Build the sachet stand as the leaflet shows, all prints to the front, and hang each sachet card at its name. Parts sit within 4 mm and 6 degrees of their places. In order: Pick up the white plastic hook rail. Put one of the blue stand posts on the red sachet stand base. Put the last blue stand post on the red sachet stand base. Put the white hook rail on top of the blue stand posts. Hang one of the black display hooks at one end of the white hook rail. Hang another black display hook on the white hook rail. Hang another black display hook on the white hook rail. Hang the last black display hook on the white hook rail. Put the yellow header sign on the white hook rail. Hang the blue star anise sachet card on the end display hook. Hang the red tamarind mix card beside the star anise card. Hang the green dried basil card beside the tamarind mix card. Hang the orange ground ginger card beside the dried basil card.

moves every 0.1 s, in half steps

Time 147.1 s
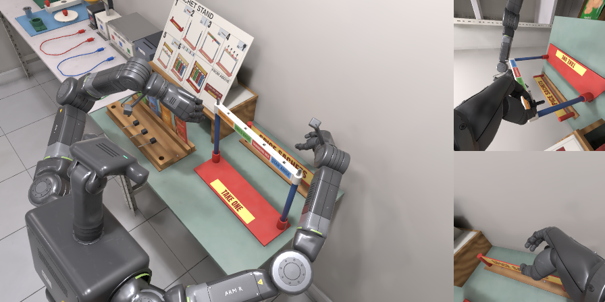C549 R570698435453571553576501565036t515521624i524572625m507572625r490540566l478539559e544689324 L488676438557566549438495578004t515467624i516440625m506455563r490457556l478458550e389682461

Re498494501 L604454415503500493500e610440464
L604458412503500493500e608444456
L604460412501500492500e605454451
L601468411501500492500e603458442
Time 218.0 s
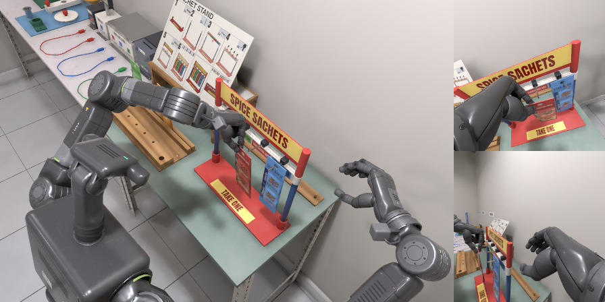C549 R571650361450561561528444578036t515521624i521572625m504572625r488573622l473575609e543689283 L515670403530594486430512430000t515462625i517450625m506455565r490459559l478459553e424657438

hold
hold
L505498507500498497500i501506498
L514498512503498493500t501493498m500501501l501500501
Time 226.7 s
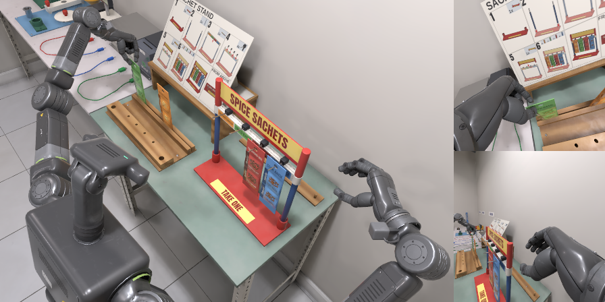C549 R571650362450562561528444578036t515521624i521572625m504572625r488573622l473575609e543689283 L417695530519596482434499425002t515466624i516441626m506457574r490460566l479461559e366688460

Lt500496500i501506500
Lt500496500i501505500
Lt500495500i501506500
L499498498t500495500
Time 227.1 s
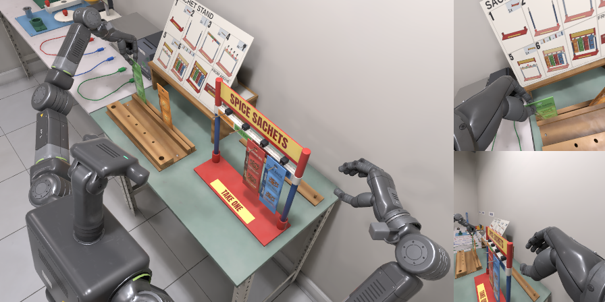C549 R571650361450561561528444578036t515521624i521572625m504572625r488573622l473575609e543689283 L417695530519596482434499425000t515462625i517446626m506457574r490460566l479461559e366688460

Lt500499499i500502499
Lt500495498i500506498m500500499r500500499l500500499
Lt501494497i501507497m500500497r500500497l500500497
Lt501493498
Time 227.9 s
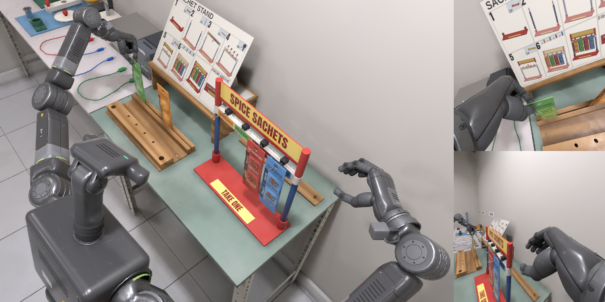C549 R571650362450562561528444578036t515521624i521572625m504572625r488573622l473575609e543689283 L417694531519596482434499425000t515460624i517447625m506457569r490460561l479460555e367687460

L505432487m500500497r500499498l500500498
L514420471
L536430436500502503500
L554444403498504504500m500499499r500499499l500499499
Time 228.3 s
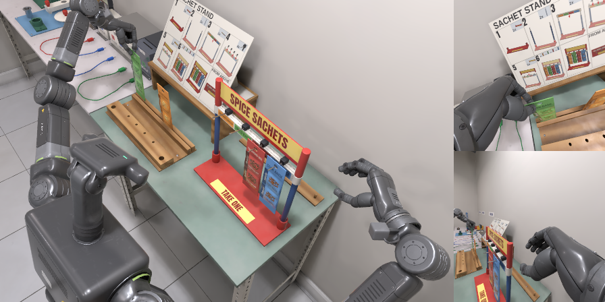C549 R571650361450561561528444578036t515521624i521572625m504572625r488573622l473575609e543689283 L420680525519597482434499425000t515460624i517447625m506456566r490459559l479460553e371679459

L564458382498504504500
L568464374500504503500e474506494
L571472372501502502500e482500495
L572478373500500500500e492494496
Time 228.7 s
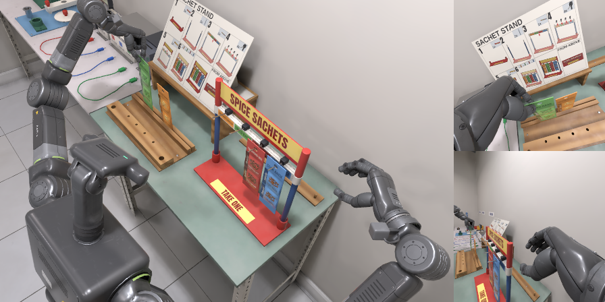C549 R571650361450562561528444578036t515521624i521572625m504572625r488573622l473575609e543689283 L433674502516597482432498427000t515460624i517447625m506456565r490458559l478459553e365681458

L578480374502498499500e503494498
L580484378502496496500e517486500
L584486380504498495500e527480500
L582488381504498495500e536474499
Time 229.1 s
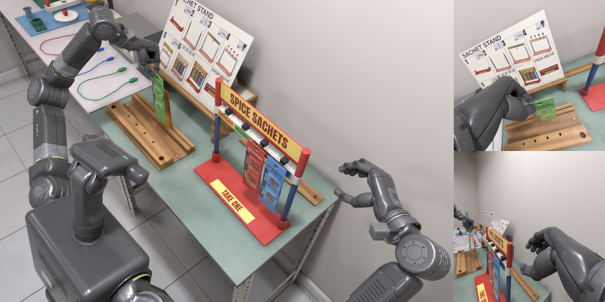C549 R571650361450561561528444578036t515521624i521572625m504572625r488573622l473575609e543689283 L449671479518597485434501425000t515460624i517447625m506456565r490458559l478459553e367678458

L585488381503498493500e546472499
L584490382503498493500e555470498
L585492384501500492500e560466495
L586492386501502492500e566462490
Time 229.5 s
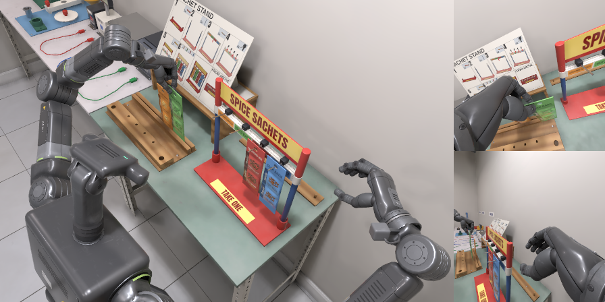C549 R571650361450561561528444578036t515521624i521572625m504572625r488573622l473575609e543689283 L466669456522597487434505425000t515460624i517447625m506456565r490458559l478459553e377672457

L587492387501504492500e573460485
L585496388501504492500
L586500393500506493500
L585502398500506493500
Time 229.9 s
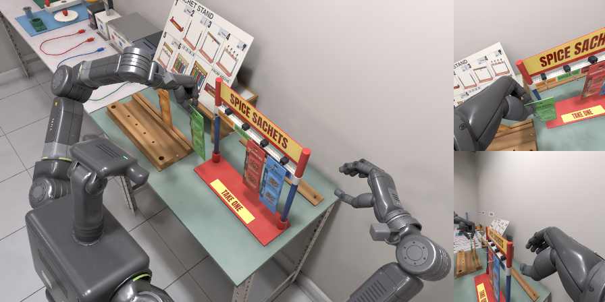C549 R571650361450561561528444578036t515521624i521572625m504572625r488573622l473575609e543689283 L483669434527596488433509427000t515460624i517447625m506456565r490458559l478459553e392665454

L582504405500506493500e581472470
L576504417500506493500e573476468
L564502448498504494500e557488477
L548500478e543496484
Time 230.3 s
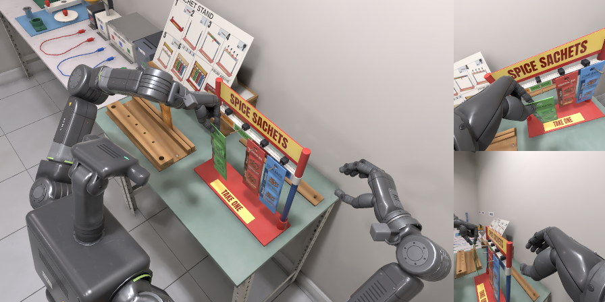C549 R571650361450561561528444578036t515521624i521572625m504572625r488573622l473575609e543689283 L498670419529595487431512429000t515460624i517447625m506456565r490458559l478459553e407660448

L526500499
hold
hold
hold
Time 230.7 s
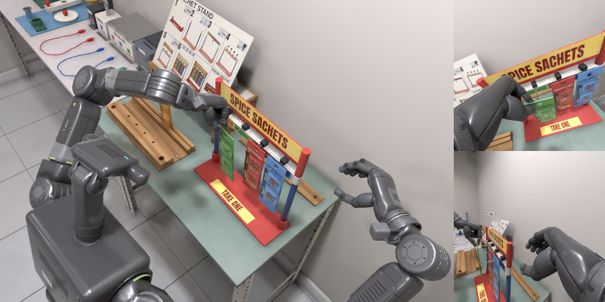C549 R571650361450561561528444578036t515521624i521572625m504572625r488573622l473575609e543689283 L503670418530594486430512429000t515460624i517447625m506456565r490458559l478459553e409660447

hold
hold
hold
L494498502
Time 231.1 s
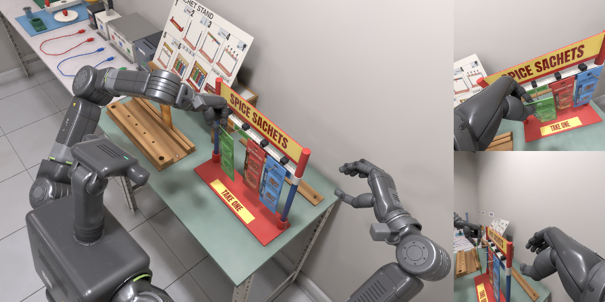C549 R571650361450561561528444578036t515521624i521572625m504572625r488573622l473575609e543689283 L503670418530594486430512429000t515460624i517447625m506456565r490458559l478459553e409660447

hold
hold
hold
L505500507502500496500i500506498
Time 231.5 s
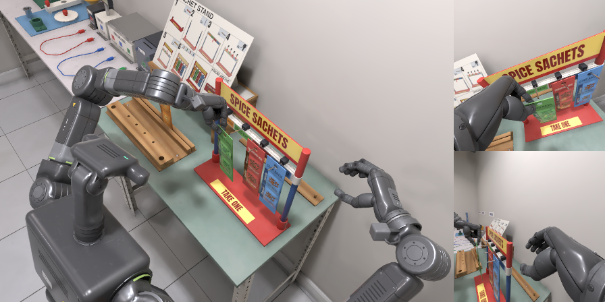C549 R571650361450561561528444578036t515521624i521572625m504572625r488573622l473575609e543689283 L502670418530594486430512429000t515460624i517447625m506456565r490458559l478459553e409660447

L512502514503498493500t501496499i500504499m500500501l500501501
L517504517501498492500m500500502r500500501
L516502516503498490500t501497499i501504499r500500502l501501502
L516504516506500491500t501498499i501503499m500501503
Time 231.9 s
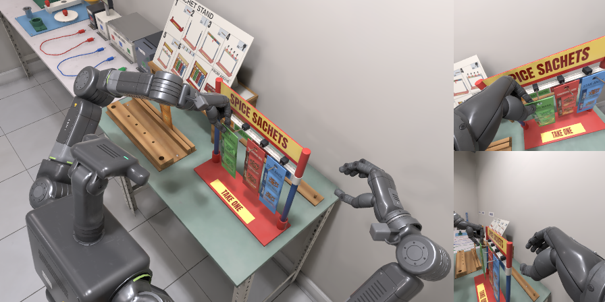C549 R571650361450561561528444578036t515521624i521572625m504572625r488573622l473575609e543689283 L505671421534593487432515429000t515460624i516447626m506456567r490458559l478460554e410662448

L516504516506500491500r500501502l501500502
L520504518506500491500i500503499m500501502
L519504516506500491500m500500502r500501502l500500502
L511502512
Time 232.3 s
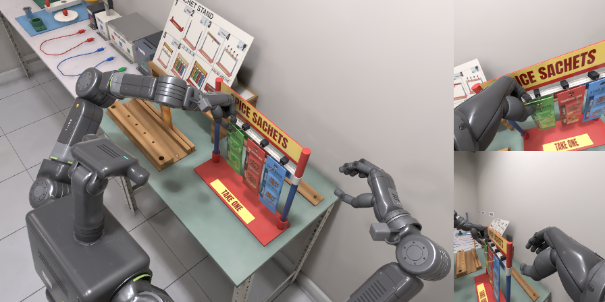C549 R571650361450561561528444578036t515521624i521572625m504572625r488573622l473575609e543689283 L510672425540591492433523430000t516461624i516447626m506457570r490459562l479460556e410664449

Li500502499
Lm500500501
Lt500498500
L497498500
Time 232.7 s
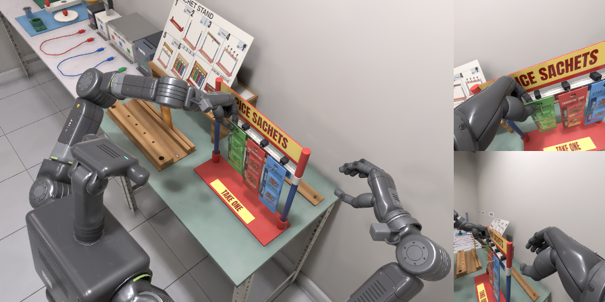C549 R571650361450561561528444578036t515521624i521572625m504572625r488573622l473575609e543689283 L511672425541591492433524430000t516461624i516447626m506457571r490460563l479460557e410664449

L497500500499502498500r500500501
L498502501496510498500
L497504502495512496500
L497504502498508497500
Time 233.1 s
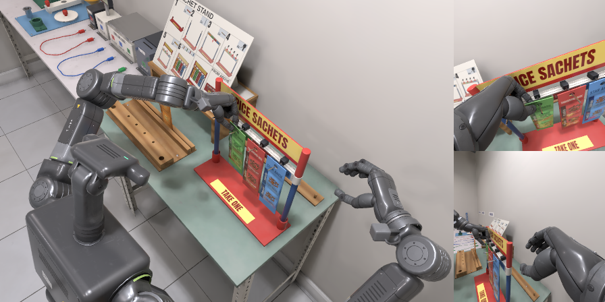C549 R571650361450561561528444578036t515521624i521572625m504572625r488573622l473575609e543689283 L511673425541590489430524433000t515461625i516447625m506457571r490460563l479460557e410666451

L496504501
hold
hold
hold
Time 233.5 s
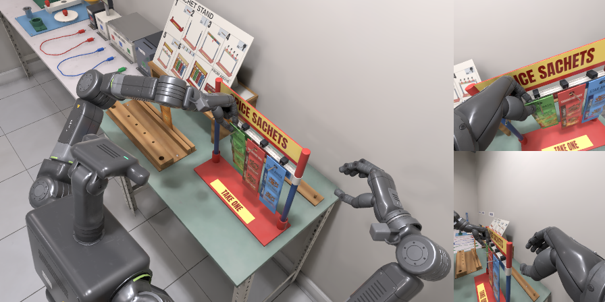C549 R571650361450561561528444578036t515521624i521572625m504572625r488573622l473575609e543689283 L511674425542590488430524433000t515461625i516447625m506457571r490460563l479460557e409667452

hold
Lt500499500i500501500
Lt499500500i500501500
Lt500501500i500499500
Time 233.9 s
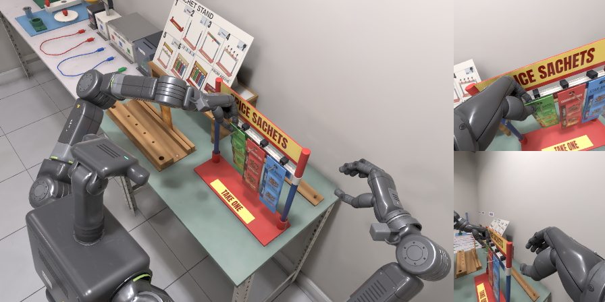C549 R571650361450561561528444578036t515521624i521572625m504572625r488573622l473575609e543689283 L511674425542590488430524433000t515461625i516446626m506457571r490460563l479460557e409667452

Lt500502500i500498500
Lt501503500i500497500
Lt500503500i499497500
Lt500508500i499492500m500500501r500500501l500500501
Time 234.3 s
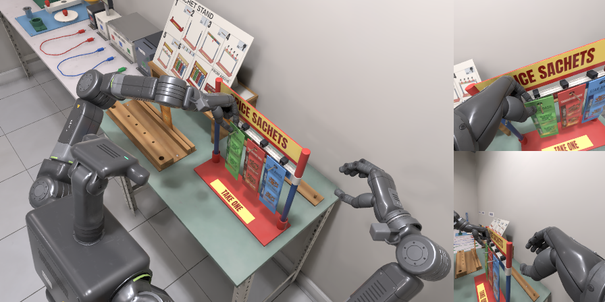C549 R571650361450561561528444578036t515521624i521572625m504572625r488573622l473575609e543689283 L511674425542590488430524433000t515464625i516444626m506457571r490460563l479460557e409667452

Lt500509500i499490500m500500502r500500502
Lm500500502l500500501
Lm500500502l500500501
hold
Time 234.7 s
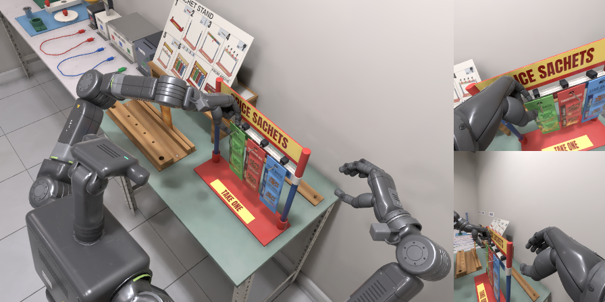C549 R571650361450561561528444578036t515521624i521572625m504572625r488573622l473575609e543689283 L511674425542590488430524433012t515472625i515434626m506456573r490460565l478460558e409667452

Ll500501501
Lr500500501
hold
hold
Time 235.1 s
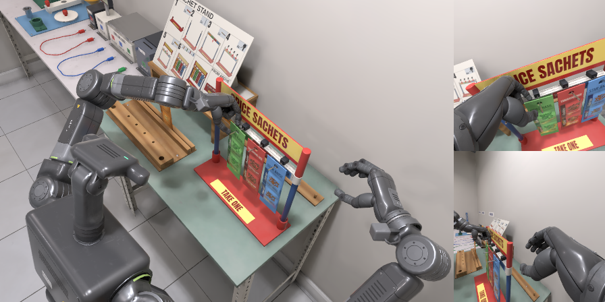C549 R571650361450561561528444578036t515521624i521572625m504572625r488573622l473575609e543689283 L511674425542590488430524433013t515473625i515434626m506456574r490460566l478461559e409667452

hold
hold
L496498498
hold
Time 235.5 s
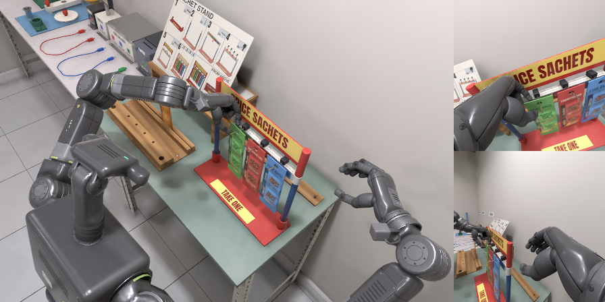C549 R571650361450561561528444578036t515521624i521572625m504572625r488573622l473575609e543689283 L511674425542590488430524433013t515473625i515434626m506456574r490460566l478461559e409667452

L494498499
L494488499
L493470497
L481452504504496499500e492472486
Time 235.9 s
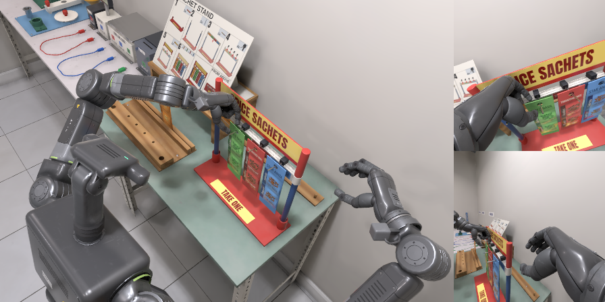C549 R571650361450561561528444578036t515521624i521572625m504572625r488573622l473575609e543689283 L511672425542590488430524433013t515473625i515434626m506456574r490460566l478461559e409666451

L458446517512488499500
L429456538519480499500
L405476557525476497500
L401498575524476500500e417504517
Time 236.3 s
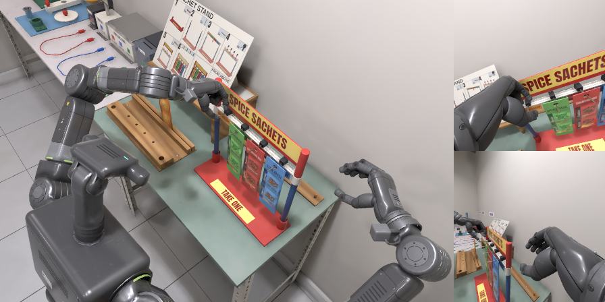C549 R571650361450561561528444578036t515521624i521572625m504572625r488573622l473575609e543689283 L499664432543590503437533429013t515473625i515434626m506456574r490460566l478461559e400662451

L408512592521480505500e419516520
L421518602511486512500e427528522
L430524608502492516500e436538523
L435532612493498517500e442544521
